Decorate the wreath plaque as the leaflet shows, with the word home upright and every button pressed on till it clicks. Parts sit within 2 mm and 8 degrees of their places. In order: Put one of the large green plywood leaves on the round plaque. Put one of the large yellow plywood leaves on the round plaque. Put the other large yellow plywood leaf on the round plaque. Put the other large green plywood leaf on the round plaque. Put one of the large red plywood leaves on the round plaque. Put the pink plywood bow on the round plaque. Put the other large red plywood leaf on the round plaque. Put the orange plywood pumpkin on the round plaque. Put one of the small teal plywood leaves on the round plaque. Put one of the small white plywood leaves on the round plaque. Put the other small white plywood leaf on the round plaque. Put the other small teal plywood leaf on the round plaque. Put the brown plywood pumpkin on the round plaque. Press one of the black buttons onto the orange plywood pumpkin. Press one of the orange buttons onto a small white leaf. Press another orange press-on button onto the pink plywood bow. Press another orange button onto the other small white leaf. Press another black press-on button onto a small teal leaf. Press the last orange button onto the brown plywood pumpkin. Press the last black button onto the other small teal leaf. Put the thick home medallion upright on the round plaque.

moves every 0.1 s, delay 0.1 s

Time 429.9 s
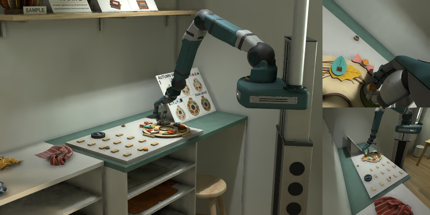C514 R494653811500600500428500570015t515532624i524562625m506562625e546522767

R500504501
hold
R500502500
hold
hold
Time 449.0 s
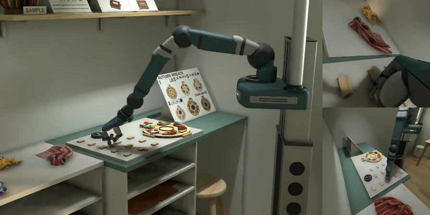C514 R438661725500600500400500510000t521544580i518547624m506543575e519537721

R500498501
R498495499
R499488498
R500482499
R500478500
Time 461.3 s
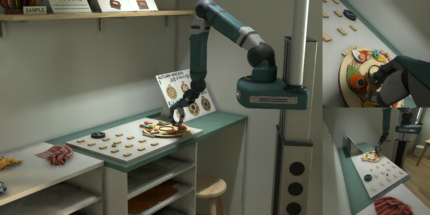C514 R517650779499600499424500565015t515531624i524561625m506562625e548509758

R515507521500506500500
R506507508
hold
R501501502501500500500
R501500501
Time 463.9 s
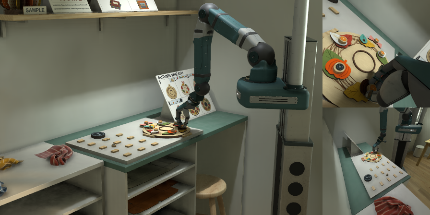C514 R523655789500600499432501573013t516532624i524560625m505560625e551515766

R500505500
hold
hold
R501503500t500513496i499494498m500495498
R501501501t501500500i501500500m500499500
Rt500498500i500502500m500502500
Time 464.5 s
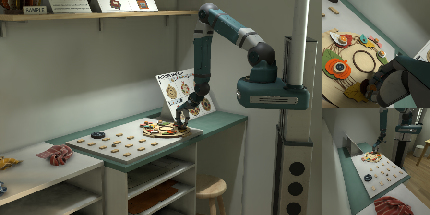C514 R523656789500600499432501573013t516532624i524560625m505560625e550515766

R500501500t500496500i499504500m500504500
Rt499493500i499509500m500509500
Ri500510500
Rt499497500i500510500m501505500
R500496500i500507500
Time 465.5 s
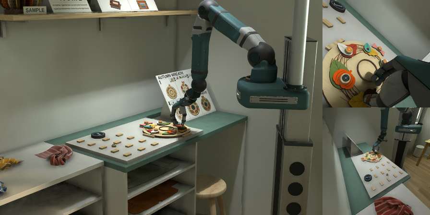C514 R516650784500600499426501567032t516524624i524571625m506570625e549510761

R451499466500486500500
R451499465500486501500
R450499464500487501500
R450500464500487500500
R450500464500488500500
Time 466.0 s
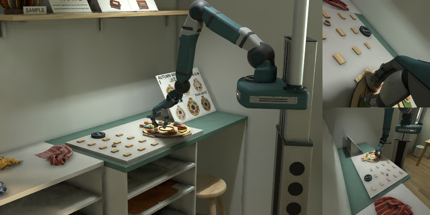C514 R492650766500600499412501547030t516524624i523569625m506569625e539511748

R450499463500488501500
R451499463500489501500
R451500463500490501500
R450500464500490500500
R450499464500490500500
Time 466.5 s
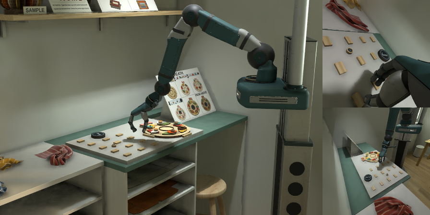C514 R467650748500600500404500528030t516524624i523569625m506569625e530516735

R451499464500491501500
R454499465500492501500
R461499471500494501500
R472499479500496501500
R484500487500498501500
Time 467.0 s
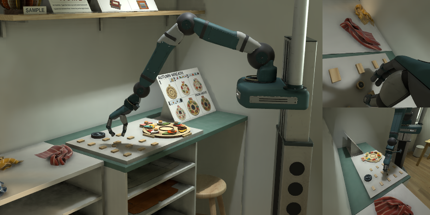C514 R445649732501600500401501514030t516524624i523569625m506569625e524524724

hold
hold
R500500500500500500500
hold
hold
R500510500
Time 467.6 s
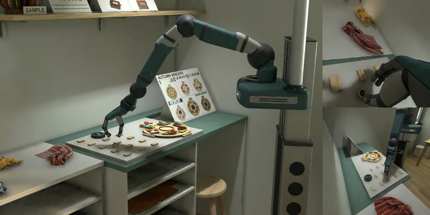C514 R441650729500600500401500512030t516524624i523569625m506569625e523526722

R500519499
R500524499
R499523500
R500517500
R500509500
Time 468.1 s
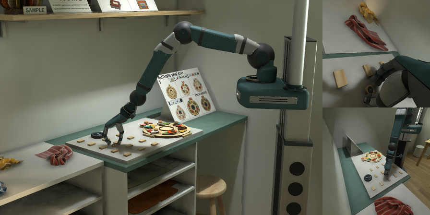C514 R441659729500600500401500512030t516524624i523569625m506569625e520533723

R500503500
hold
hold
Rt499505500i500496500m500495500
hold
Rt500505500i500496500m500495500
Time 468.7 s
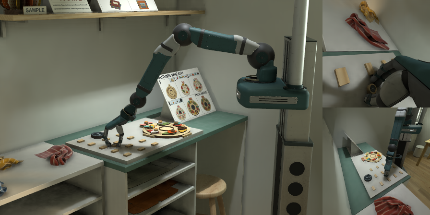C514 R441661729500600500401500512026t515526625i524567625m506567625e520536723

Rt500505500i500496500m500495500
Rt500504500i500496500m500495500
Rt500505500i500496500m500495500
Rt500500499i500496500m500500499
Rt500504499i500500499m500498499
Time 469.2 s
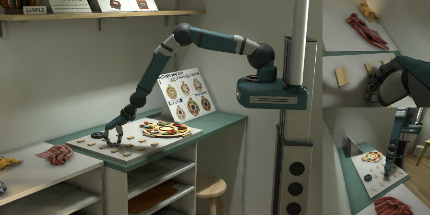C514 R441661729500600500401500512016t515530625i524562625m506562626e520536723

Rt500508497i500499499m500496498
Rt501509498
hold
R500498500t500507499i499498500
R500496500
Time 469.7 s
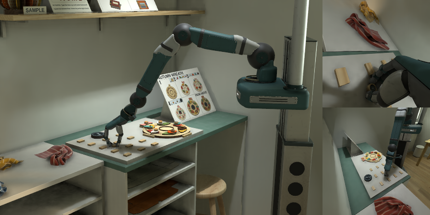C514 R441661729500600500401500512015t516532624i524562625m507562625e520536723

R500492500i499497499
R500489500
R500487500
R500488500
R500492500
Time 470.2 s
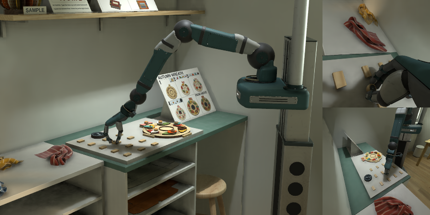C514 R441656729500600500401500512015t516531625i523562625m507562625e521532722

hold
hold
hold
R505500507500501500500
R510499516500503500500
R519498531500506500500
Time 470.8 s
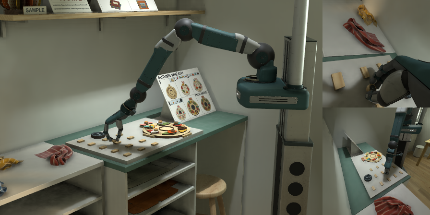C514 R442655729500600500401500513015t516531625i523562625m507562625e522530723

R526496543500508500500
R531496549500510500500
R533496552500511500500
R534497554500511500500
R534496554500512500500
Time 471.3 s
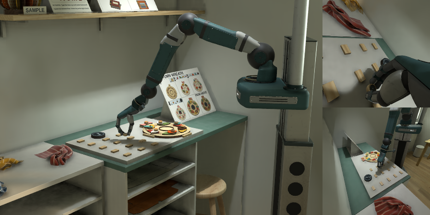C514 R454653751500600500404500528015t516531625i523562625m507562625e526524734

R534496554500512499500
R534496554500512499500
R534496555500512499500
R533497554501512500500
R531499549501511500500
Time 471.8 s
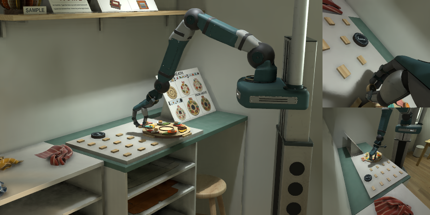C514 R471651778500600499412500548015t516531625i523562625m507562625e534520749

R526502541500509500500
R516505526500505499500
R507507511
R502505503
hold
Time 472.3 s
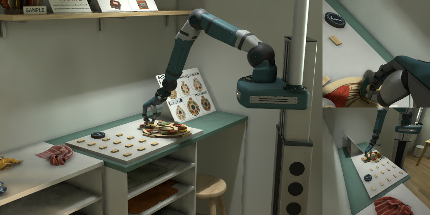C514 R481652795500600500419500558015t516531625i523562625m507562625e539521758

hold
hold
R500501500
R500501499
R500502499
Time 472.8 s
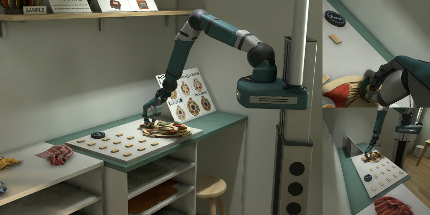C514 R481653795500600500419500558015t516531625i523562625m507562625e539522758

R500502500
R500503501
R500504501
hold
R500503500
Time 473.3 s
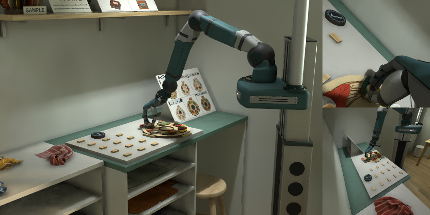C514 R481654795500600500419500558015t515531625i523562625m507562625e539523758

hold
Rt499507498i500499500
hold
hold
Rt500513496i499495499m499494498
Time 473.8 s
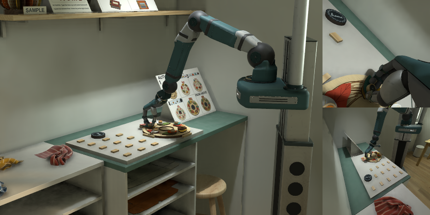C514 R481655795500600500419500558016t515531625i524562625m507561625e538523758

Rt501522492i499491497m499490496
Rt502526489i498489496m499487494
R500501500i498489496
R500503500
R500504501t501525490m500487494
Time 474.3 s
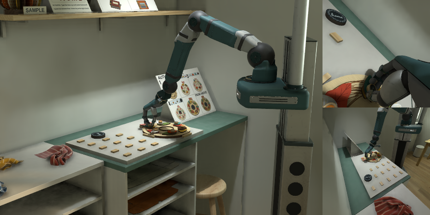C514 R481655795500600500419500558013t516533624i523561625m506561625e538523758

R500505501
R500506500
hold
hold
R500503500t500513496i499494499m499494498
R500501500t500499500i500499500m500499500
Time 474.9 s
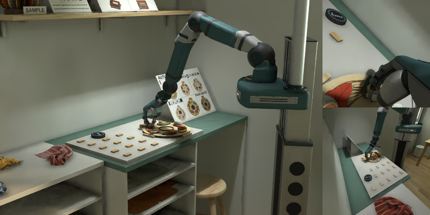C514 R481655795500600500419500558013t516533624i523561625m507561625e538524759

Rt500498500i500502500m500502500
Rt500497500i500504500m501504500
R501501500t500494500i500508500m500508500
Rt500493500i500509500m500508500
Rt500496500i500509500m500505500
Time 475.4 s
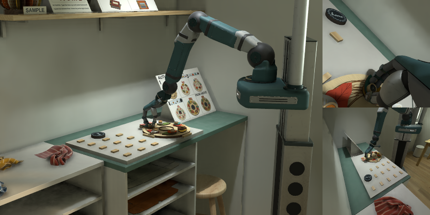C514 R481656795500600500419500558022t515528624i524565625m507565625e538524759

R500498500i500506500m500501500
R500496500i500504500
R500496500i500498500
Ri500496500
Ri500496500
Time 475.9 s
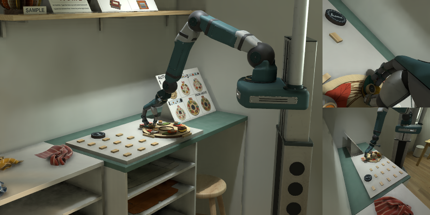C514 R481654795500600500419500558033t515524624i524574625m507569625e539523758

hold
hold
Rt500499500i500502501m500498499
Rt499490502i498513503m499488492
Rt499476502i496525502m498476473
Rt500471499i494527498m499478460
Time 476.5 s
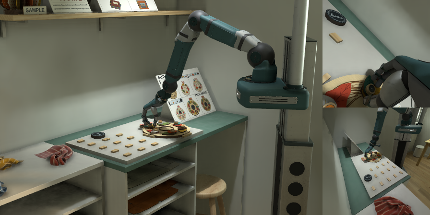C514 R481654795500600500419500558034t515521625i523575627m506565622e539523758

Rt501475496i494521495m500490464
Rm501498481
Rm501499491
Rm501499495
hold
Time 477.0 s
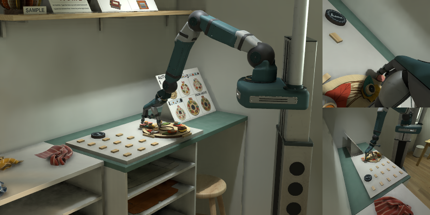C514 R481654795500600500419500558069t515488623i516601625m506543577e539523758

R496500499
R489499496501497500500
R478498490502493499500
R463497484504488498500
R452496479505485498500
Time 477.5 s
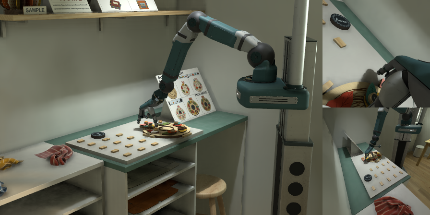C514 R475654793501600502415500553070t515488623i516601625m507543574e537524757

R445496477505483498500
R444496475506483498500
R443495474506483499500
R443495474506484499500
R443496474506485499500
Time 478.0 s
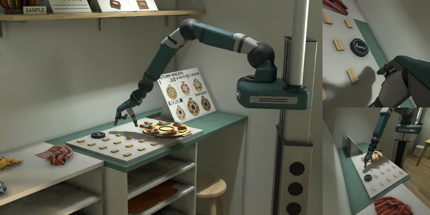C514 R450652782503599512404500528070t515488623i516601625m507543574e528532747

R444496475506485499500
R446496475506486500500
R454496478505488500500
R467498484504491500500
R480499491502495501500
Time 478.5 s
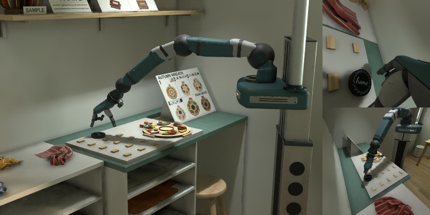C514 R421650768501597523400501501070t515488623i516601625m507543574e521549738

R491499496
hold
hold
R500501500500500500500
hold
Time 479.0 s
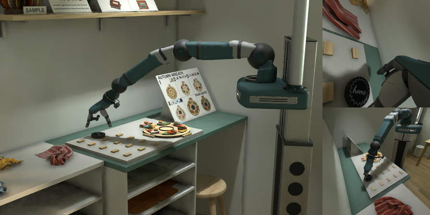C514 R417649767499597524400500498070t515488623i516601625m507543574e520554737

hold
Rt499511502i499496500
Ri499496500
Rt500509501
hold
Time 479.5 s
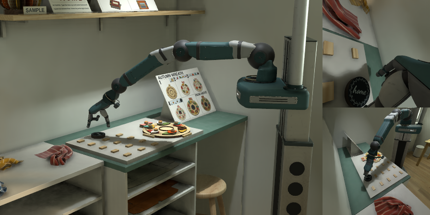C514 R417650767499597524400500498057t515497624i515594627m507543574e520554737

hold
Ri500504498
Rt500503501i500505499
Rt500512501i500496501m500500498
Rt500499500i500503498m499500500
Rm500500501
Ri500505498m500500501
Ri500504498
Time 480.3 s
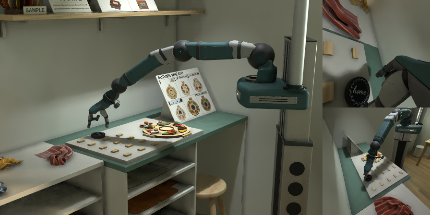C514 R417650767499597524400500498052t515502625i515593627m506543574e520554737

Ri500504498
Rt500501500i500506498
Rt500511501i500498501m500500498
Rt501521500i501487501m500500497
Rt501527499i501478501m500500497
Rt500489499i500508497m500500502
Ri499514497
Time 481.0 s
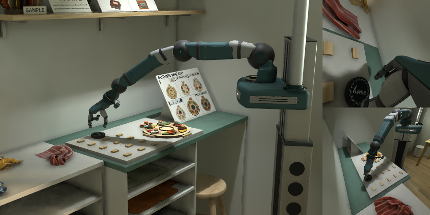C514 R417650767499597524400500498035t516514625i516584628m506543572e520554737

Rt499480499
hold
hold
Ri500501500
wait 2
R500509500
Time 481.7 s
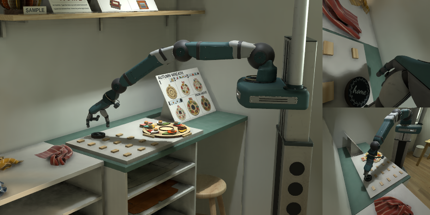C514 R417650767499597524400500498055t515499624i515595625m506543574e520554737

R500519500
R500525500
R500523500
R500517500
R500509500
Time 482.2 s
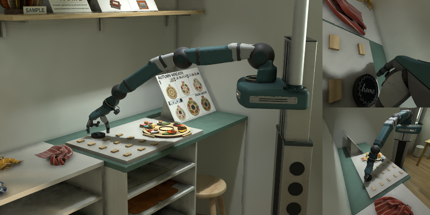C514 R417658767500597524400500498056t515499624i515595625m506543574e520564737

R500504500
hold
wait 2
Rt500506500i500495500
hold
Rt500506500i500495500
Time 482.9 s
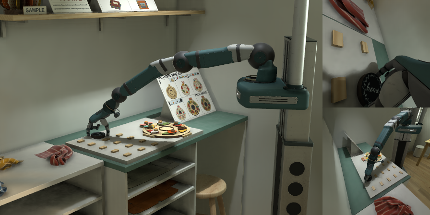C514 R417661767499597524400500498054t515500624i515594625m506543574e521567737

Rt500506500i500495500
Rt500506500i500495500
Rt500501500i500495500
Rt500503500i500497500m500500499
Rt500504500i500497500m500500497
Rt500506500i501496500
Rm500500497
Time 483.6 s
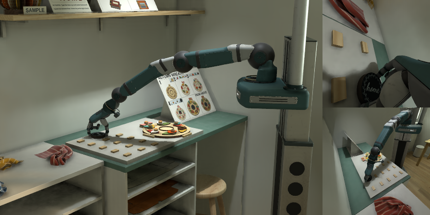C514 R417661767499597524400500498044t515506624i515587625m506543572e521567737

Rm500500497
hold
hold
R500500500497504500500
R500500501493509500500
R500500502490513501500
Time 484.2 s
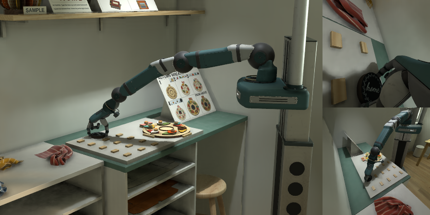C514 R417661767500598521400500502044t515507624i516587625m506543569e521567737

R500500502489515502500
R500500503488518503500
R500500503486520503500
R501500503486521504500
R501500502486521506500
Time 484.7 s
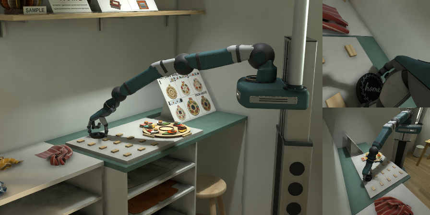C514 R417661767500600499405500532044t515507624i516588625m506543569e521570738

R502500502487521508500
R502500502487520508500
R503501502488519508500
R503501502489517509500t502505500m500500499
R503501502490515509500
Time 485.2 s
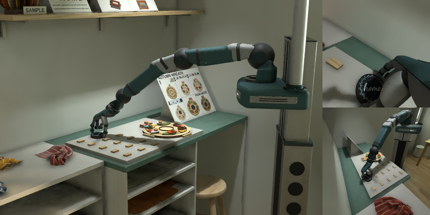C514 R417661767482596478423500563044t515507624i516588625m506543569e521564740

R502501501492513509500
R502501501493510508500
R502500501495508507500
R501499500497505504500
R500496500
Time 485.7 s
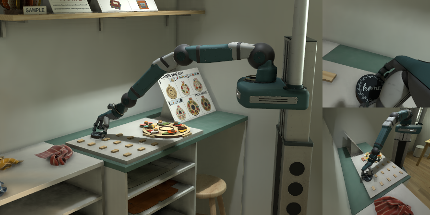C514 R418661768464588471437499577044t516507624i516588625m506543568e521560740

R500492500
R500488500
R500487500
R500489500
R500492500
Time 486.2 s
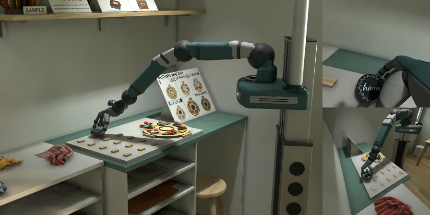C514 R418656768463588471437500578044t516507624i516588625m506543568e521555740

hold
hold
Rt499505500i499495500
R500499500
R502492500
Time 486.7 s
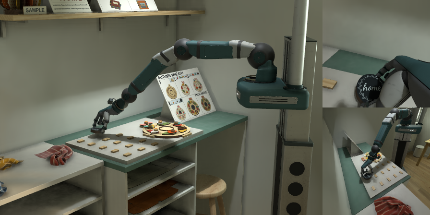C514 R418655768463588471437500578043t516507624i515588625m506543568e521553740

R506486501
R523485506500501499500
R541490511501502498500
R552494514501503498500
R556498514501504498500
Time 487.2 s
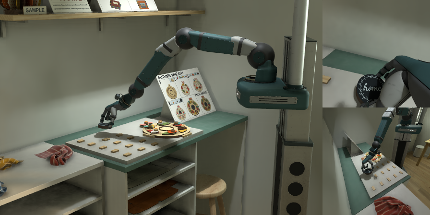C514 R429649771464589473439499579043t515507624i514587625m506543568e523541742

R557500514501504497500
R557501515501504497500
R557501515501505498500
R557501515501505498500
R557500515501505497500
